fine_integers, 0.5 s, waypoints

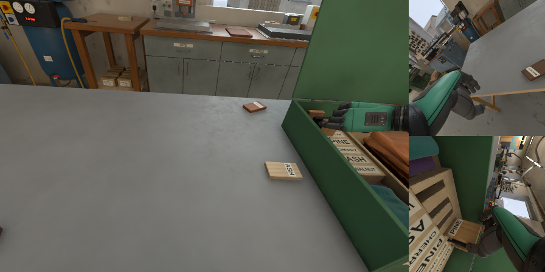R 488 -572 914, 78 -25 -57, 29 96 -3, 33, tips 17 13 124, 16 76 125, 6 45 63, -10 43 56, -22 42 51. L 355 498 971, 13 3 -99, -98 -13 -13, 35, tips 15 -22 124, 21 -72 125, 4 -71 125, -13 -72 122, -28 -74 109. Base. Head -20 26. Camera 192 -31 1207, 71 -31 -63, -33 -94 8
48780,-57229,91403,3019,21619,-1929,3280,1672,1277,12419,1588,7641,12523,620,4472,6304,-978,4292,5620,-2216,4221,5113,35523,49838,97134,-22863,19967,-1190,3482,1497,-2167,12385,2085,-7181,12536,372,-7118,12516,-1257,-7207,12168,-2781,-7375,10939,0,0,0,-3483,4555

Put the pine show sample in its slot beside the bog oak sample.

48209,-57383,88540,3007,21525,-1947,1801,1842,4055,11943,1852,4944,11819,621,4474,6296,-986,4311,5608,-2155,4128,5125,35529,49847,97092,-22849,19964,-1227,3524,1494,-2174,12423,2081,-7228,12499,386,-7037,12509,-1246,-7237,12142,-2829,-7358,10945,-20,33,6,-3333,4685
